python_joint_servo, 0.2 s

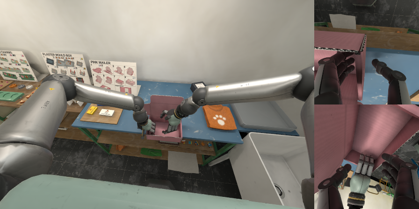R joints 100 29 -122 113 -35 -4 -38, 480 -3 958, 10 44 -89, -87 -40 -30, 76, tips 0 -48 145, 23 44 147, 0 46 147, -23 46 147. L joints 85 29 -117 106 -56 -21 72, 483 116 851, 17 -5 -98, 2 100 -5, 42, tips 0 22 144, 23 -38 146, 0 -38 146, -23 -38 146. Torso joints 816. Base. Head 6 49. Camera 132 7 1539, 65 7 -76, 10 -99 0
right.servo_j([1.750, 0.502, -2.129, 1.973, -0.611, -0.067, -0.666])
right.gripper.move(0.076)
right.move_thumb(0.000, -0.048, 0.145)
right.move_index(0.023, 0.044, 0.147)
right.move_middle(0.000, 0.046, 0.147)
right.move_ring(-0.023, 0.046, 0.147)
left.servo_j([1.489, 0.511, -2.047, 1.852, -0.983, -0.361, 1.263])
left.gripper.move(0.042)
left.move_thumb(0.000, 0.022, 0.144)
left.move_index(0.023, -0.038, 0.146)
left.move_middle(0.000, -0.038, 0.146)
left.move_ring(-0.023, -0.038, 0.146)
torso.move(0.816)
base.move(0.000, 0.000, 0.000)
head.move(0.104, 0.854)

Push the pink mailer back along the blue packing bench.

right.servo_j([1.749, 0.485, -2.077, 2.017, -0.751, -0.182, -0.256])
right.gripper.move(0.063)
right.move_thumb(0.000, -0.043, 0.145)
right.move_index(0.023, 0.032, 0.147)
right.move_middle(0.000, 0.035, 0.147)
right.move_ring(-0.023, 0.035, 0.147)
left.servo_j([1.505, 0.511, -2.029, 1.859, -1.007, -0.333, 1.275])
left.gripper.move(0.050)
left.move_thumb(0.000, 0.031, 0.144)
left.move_index(0.023, -0.037, 0.147)
left.move_middle(0.000, -0.038, 0.147)
left.move_ring(-0.023, -0.037, 0.146)
head.move(0.107, 0.854)
